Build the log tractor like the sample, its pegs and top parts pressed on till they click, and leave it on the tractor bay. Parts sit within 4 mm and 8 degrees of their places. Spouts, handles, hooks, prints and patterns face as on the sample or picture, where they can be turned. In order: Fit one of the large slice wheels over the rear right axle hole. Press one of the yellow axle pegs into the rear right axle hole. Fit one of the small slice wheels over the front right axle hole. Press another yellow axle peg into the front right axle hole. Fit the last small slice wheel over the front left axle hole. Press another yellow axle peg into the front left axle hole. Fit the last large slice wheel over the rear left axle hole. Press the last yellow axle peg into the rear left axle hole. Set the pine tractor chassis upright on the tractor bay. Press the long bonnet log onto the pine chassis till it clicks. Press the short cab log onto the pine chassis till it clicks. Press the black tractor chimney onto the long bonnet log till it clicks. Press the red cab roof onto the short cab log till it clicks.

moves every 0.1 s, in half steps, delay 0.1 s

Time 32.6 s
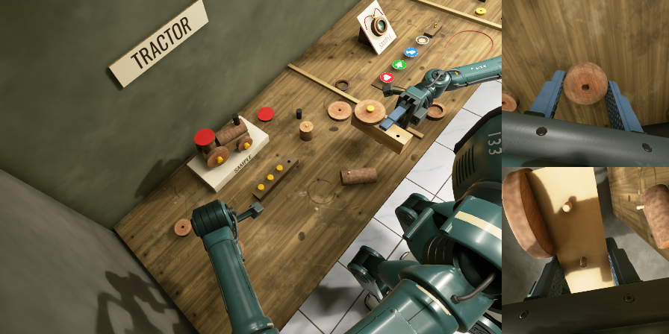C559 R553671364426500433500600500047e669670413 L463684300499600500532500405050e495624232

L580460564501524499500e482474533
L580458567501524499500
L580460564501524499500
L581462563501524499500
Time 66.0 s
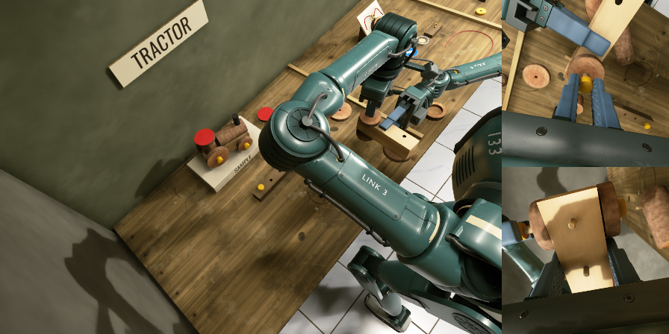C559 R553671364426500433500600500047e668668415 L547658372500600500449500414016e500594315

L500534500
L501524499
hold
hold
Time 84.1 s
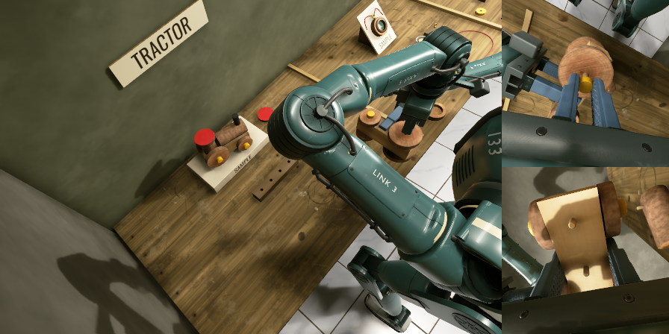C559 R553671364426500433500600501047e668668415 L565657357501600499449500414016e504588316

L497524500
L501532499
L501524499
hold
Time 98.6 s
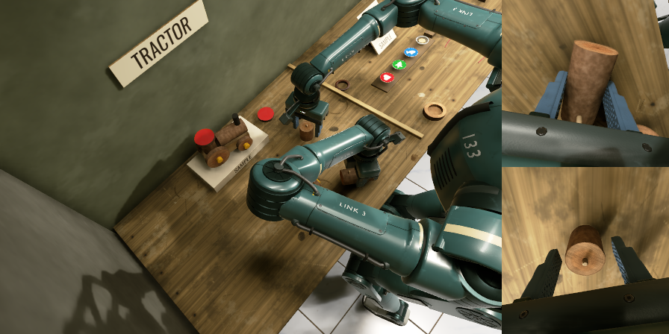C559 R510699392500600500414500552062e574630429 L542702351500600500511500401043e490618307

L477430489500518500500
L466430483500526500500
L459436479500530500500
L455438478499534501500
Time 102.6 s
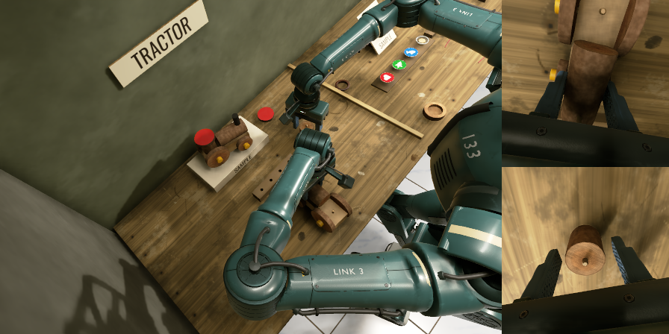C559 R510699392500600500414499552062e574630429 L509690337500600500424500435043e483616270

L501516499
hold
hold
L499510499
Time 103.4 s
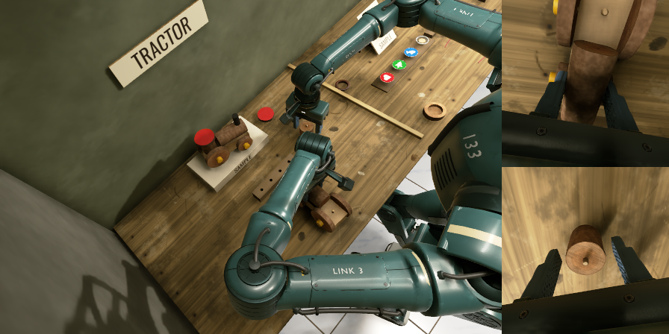C559 R510699392500600500414499552062e574630429 L509693337500600501424500435043e483617270

L500514497
L500508497
L500500497e501492504
L500494497
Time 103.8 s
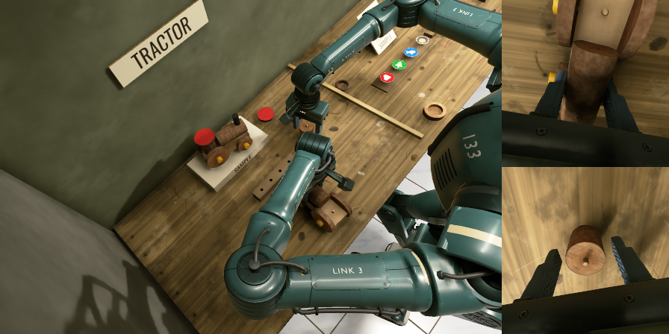C559 R510699392500600500414499552062e574630429 L509693337500600501424500435043e483618270

L501490499
hold
hold
L500496500
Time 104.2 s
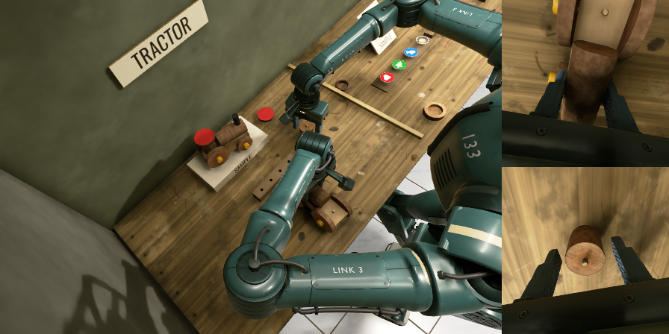C559 R510699392500600500414500552062e574630429 L510692337500600500424500435043e483616270

hold
hold
hold
hold
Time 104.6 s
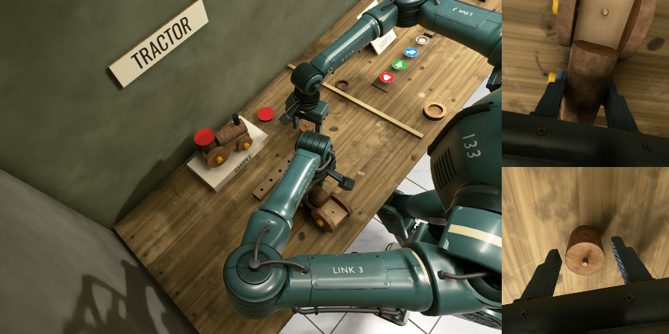C559 R510699392500600500414500552062e574630429 L510692337500600500424500435043e483616270

hold
hold
R500500500500500500460 L500498500499500499515
R500500500500500500460
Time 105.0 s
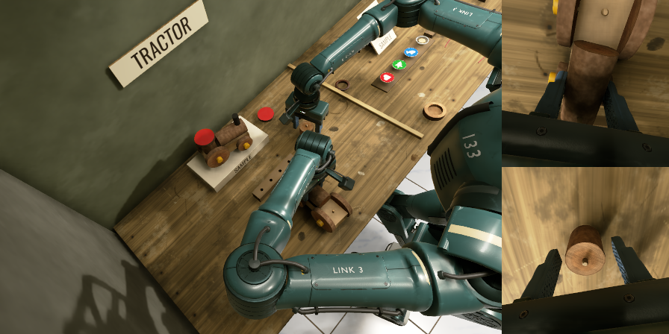C559 R510699392500600500414500552061e574630429 L510692337500600500424500435044e483616270

R500500500500500500460 L500500500500500500500
R500500500500500500460
R500500500500500500490
R500500500500500500490 L500504500
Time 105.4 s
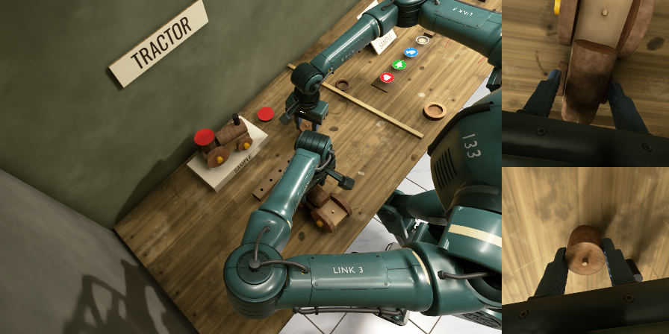C559 R510699392500600500414500552041e574630429 L510692337500600500424500435058e483616270

R500500500500500500490 L500508500
L500508500
L500502500
L500488500
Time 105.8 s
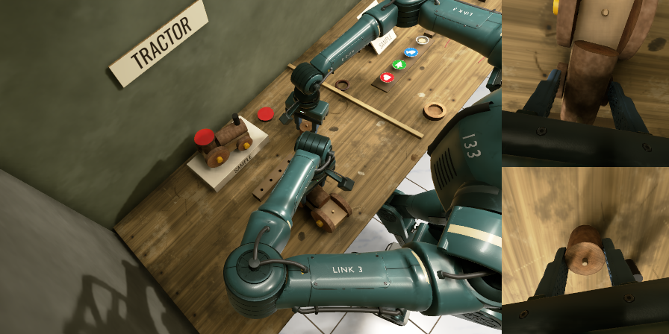C559 R510699392500600500414500552041e574630429 L509693337500600500424500435058e483617270

L500470500
L500454500
L501444499
R500490500 L487442487
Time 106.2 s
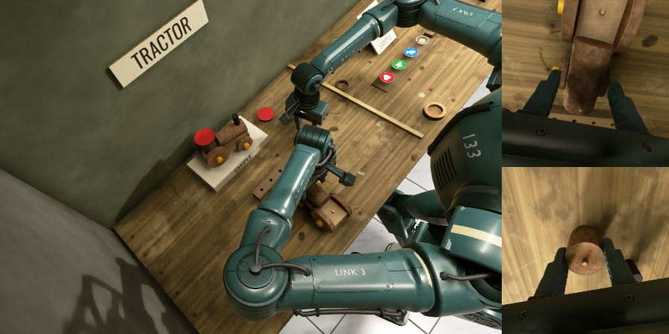C559 R510699392500600500414500552041e574630429 L509685337500600500424500435058e483614269

R500476500 L469448469
R503456486500494500500 L450462451
R510440465500486500500 L433480437e517498414
R516438440500476500500 L424492429
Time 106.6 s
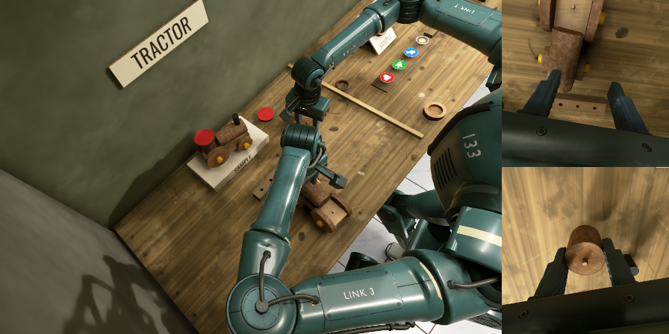C559 R511692390499600500413499549041e574627429 L501675329500600500424500435058e485610259

R522450423499468499500 L424496426
R525456415500462497500 L423498424
R525458412500462500500 L421500426
R525460412500462500500 L430500431
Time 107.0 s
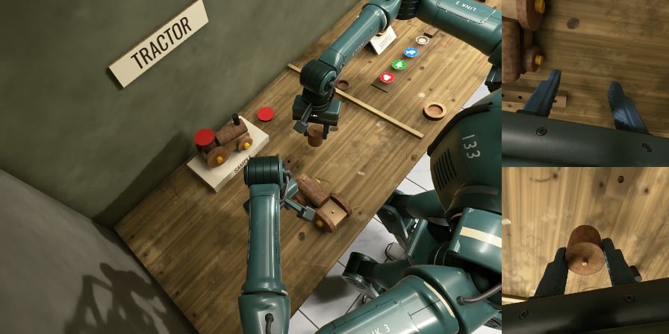C559 R516681373500600500403500526041e571621426 L485675313500600501424501435058e491614240

R525462412499462499500e467472462 L443500444
R523470411499462499500 L463500464
R520478408500462500500 L484500485499498501500
R517490405500464500500
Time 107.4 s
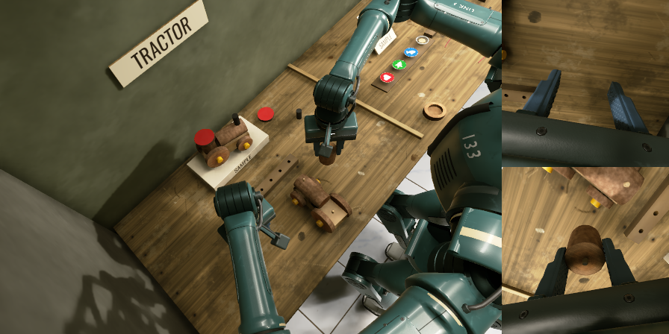C559 R521674353500600500400500497041e563616418 L474675302501600501424501435058e495617231

R516498404499464499500
R513502409497466500500
R510504421499470501500
R507504448500480500500
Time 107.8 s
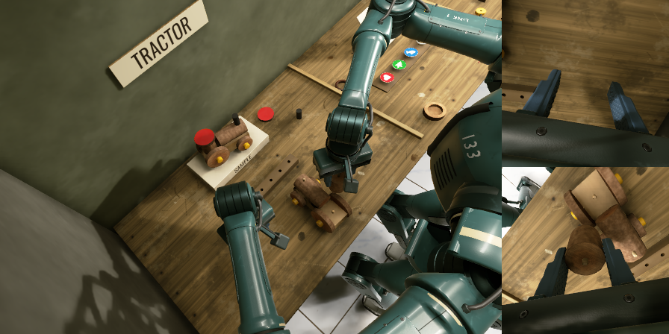C559 R525673333500600500404500471041e555616404 L474675302500600500425500434058e496617231

R503502480
hold
hold
R497500497
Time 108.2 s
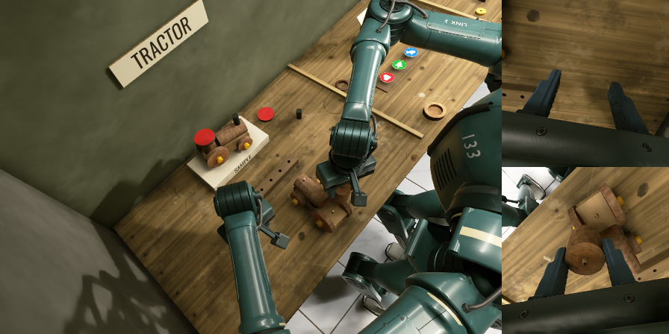C559 R525674329500600500406500465041e552616399 L474675303500600500425500434058e495617231

R489502483
R480508469
R481514470
R487518482499500501500
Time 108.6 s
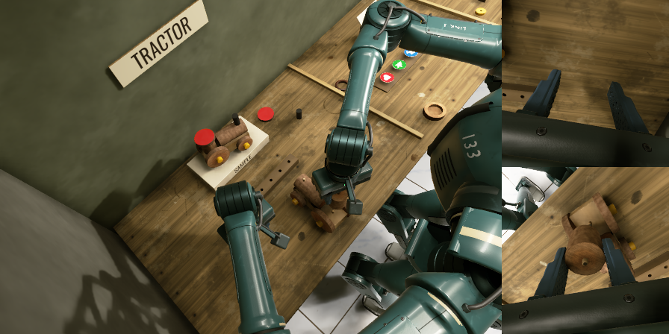C559 R522675324501600500406501465041e550617395 L474675302500600500425500434058e495617231

R494522494
R499526499
R500528500
R501526499
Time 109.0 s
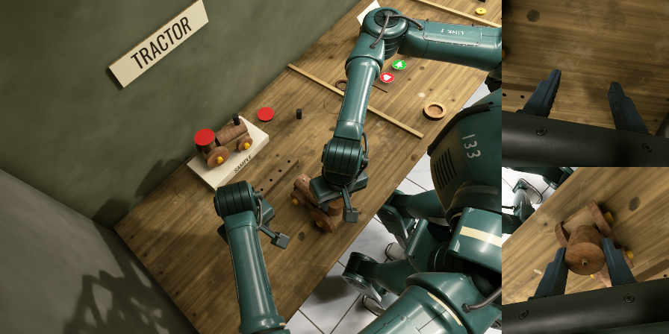C559 R521680323500600500406500465041e549619393 L474675303500600500425500434058e495617231

R500516500
hold
hold
R501502501
R501504501
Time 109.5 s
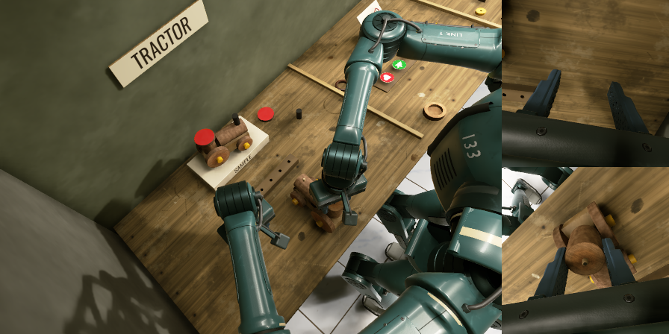C559 R521683323500600500406500465041e549621393 L474675302500600500425500434058e495617231

R500510503
R499514504
R500518503
R500520500
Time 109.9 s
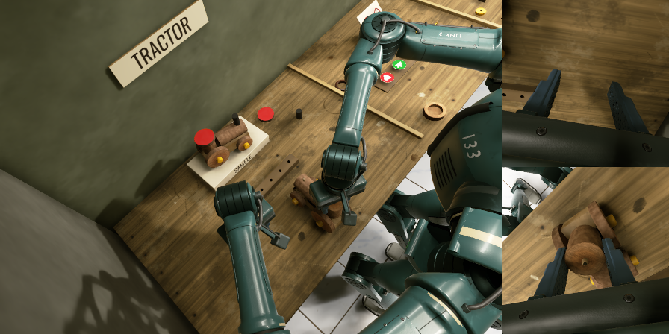C559 R521685323500600500406500465041e549622393 L474675302500600500425500434058e495617231

R500512497
hold
R500506500
hold
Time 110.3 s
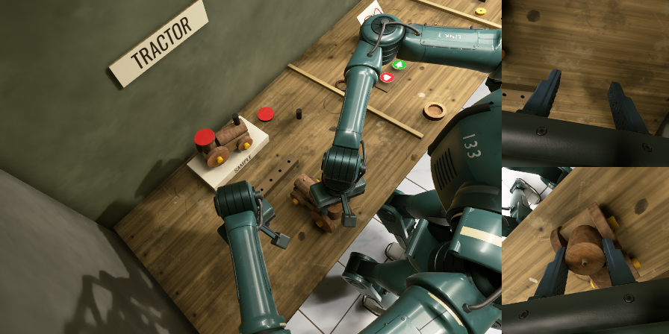C559 R521687323500600500406500465041e549623393 L474675303500600500425500434058e495617231

hold
R500510500
R500512500
R500514500
R500514500
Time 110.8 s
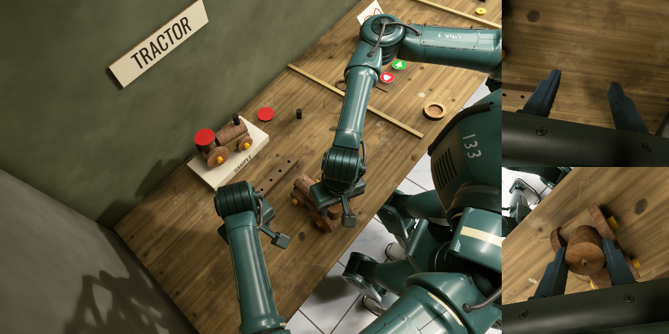C559 R521687323500600500406499465041e549623393 L475675303500600500425500434058e495617231

hold
hold
R500508500
R500502500
R500496500
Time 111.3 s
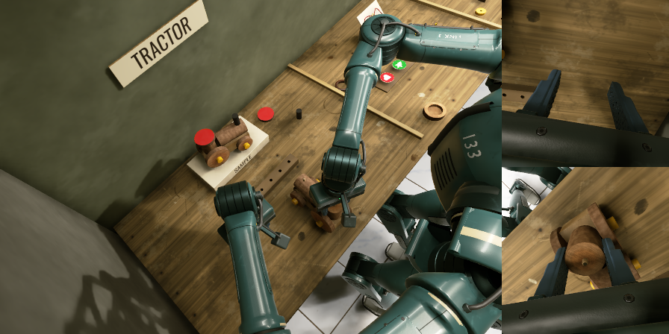C559 R521687323500600499406500465041e549623393 L474675302500600500425500434058e495617231

R500492500
R500492500 L500500500
hold
hold
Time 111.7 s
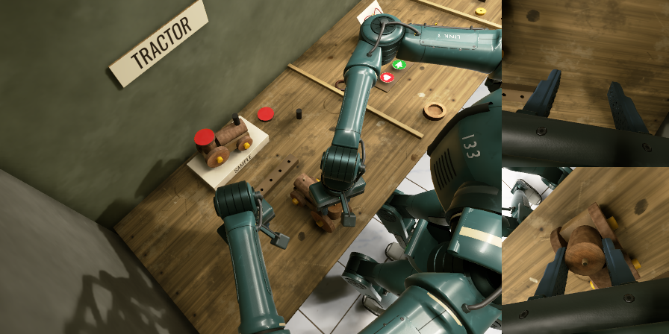C559 R521687323501600499406500465041e549623393 L474675302500600500425500434058e495617231

hold
hold
hold
hold
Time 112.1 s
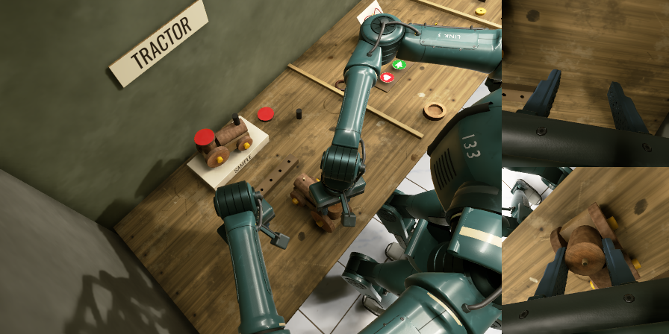C559 R521686323500600499406500465041e549623393 L474675303500600500425500434058e495617231

hold
hold
hold
hold
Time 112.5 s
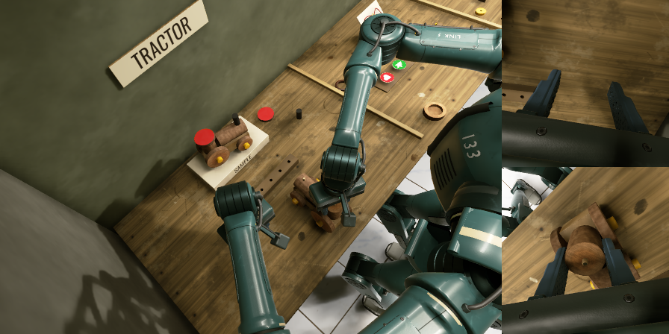C559 R521686323500600499406500465041e549623393 L474675302500600500425500434058e495617231

hold
hold
hold
hold
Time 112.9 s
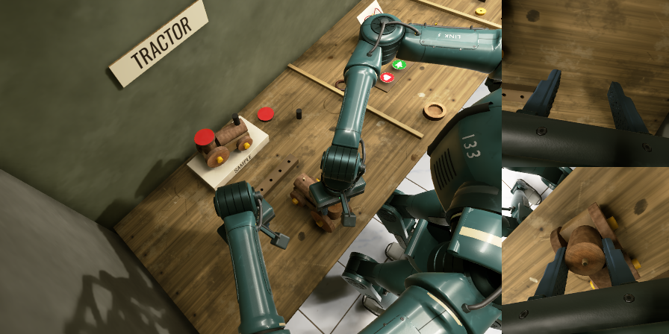C559 R521686323500600499406500465041e549623393 L474675302500600500425500434058e495617231

hold
hold
hold
R500500500501500501515
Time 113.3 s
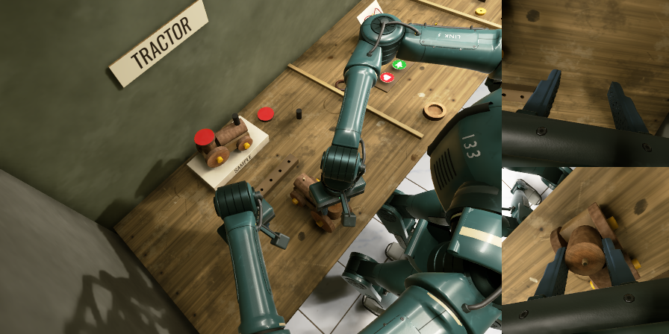C559 R521686323500600499406500465041e549623393 L474675302500600500425500434058e495617231

R500504500
R500502500
R501498501
R501486501
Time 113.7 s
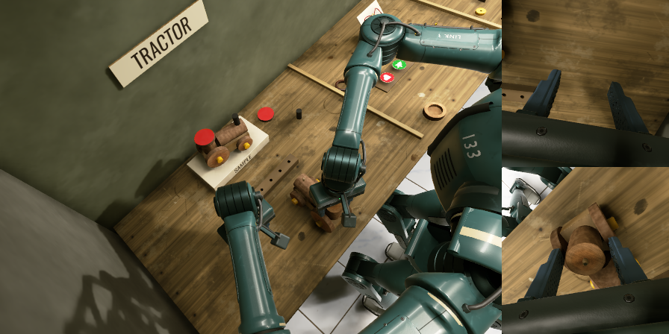C559 R521687323500600500406500465056e549623393 L474675302500600500425500434058e495617231

R500476500
R499468501
R499462504
R495462526500498500500
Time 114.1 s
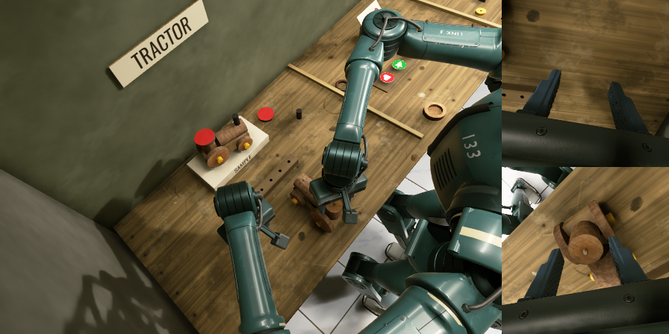C559 R521681323500600500406500465056e549620393 L474675302500600500425500434058e495617231

R488468550
R482488575499496499500
R478508591501494499500
R478518596501494499500
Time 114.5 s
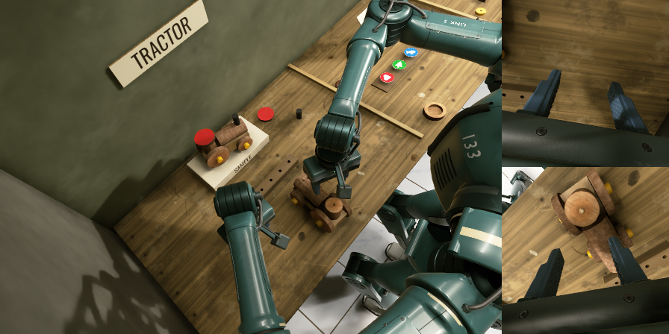C559 R518676336500600500407500463056e553618401 L474675302500600500425500434058e495617231

R481520596500494500500
R481520596500494500500
R481520596500496500500
R483520598500496500500
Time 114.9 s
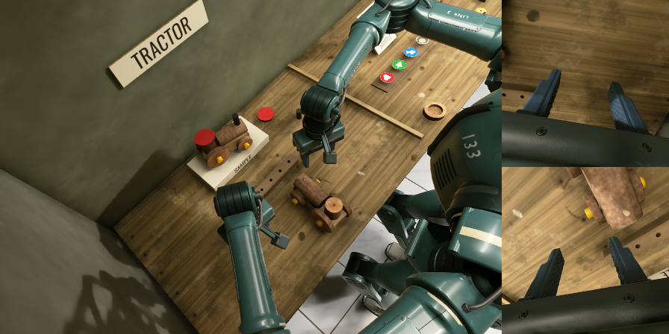C559 R514680357500600500409500459056e560620414 L474675303500600500425500434058e496617231

R484522596500494500500
R485522598500494500500
R487524596501494501500
R488524595501496501500
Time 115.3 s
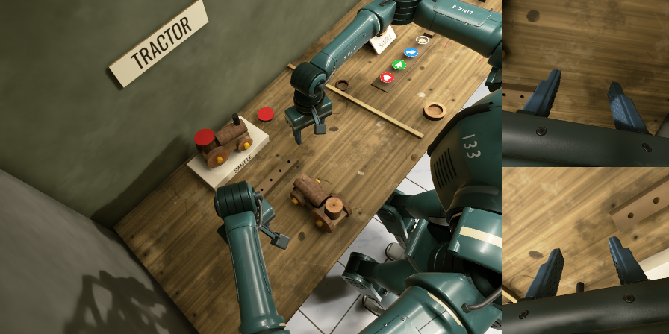C559 R510685379500600499411500455056e568623424 L474675302500600500425500434058e496617231

R488524595501496499500
R488522598501494499500
R488522595500494500500
R490520579
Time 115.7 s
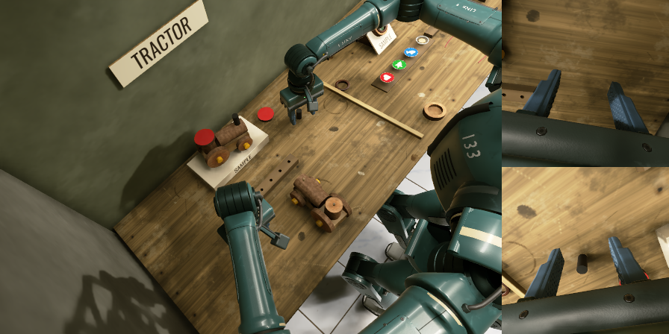C559 R507690400501600500413500451056e575626430 L474675302500600500425500434058e496617231

R491516564501496501500
R495508537
hold
hold
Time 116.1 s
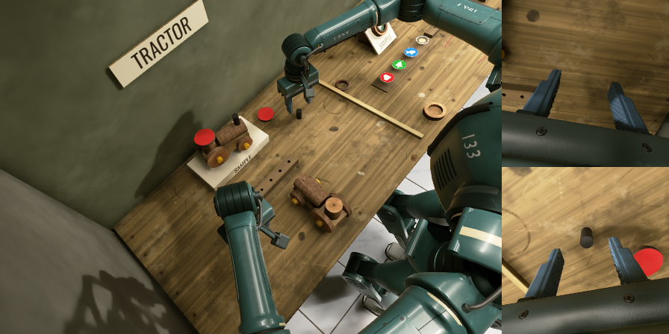C559 R506693411500600500414500449056e578628432 L474675303500600500425500434058e495617231

hold
hold
R499512499500500500480
R497524497
R497530497
